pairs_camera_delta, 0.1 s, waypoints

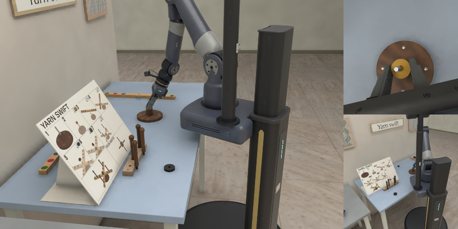R -111 -45 1659, -47 83 30, -10 -39 92, 33. Base. Camera 670, -4 -92 -39

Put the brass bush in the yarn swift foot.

position x=+0 y=+0 z=+1 rotation rx=+0.1 ry=+0.8 rz=-0.4 grip=+15 | base forward=+0 left=+0 turn_left=+0.0
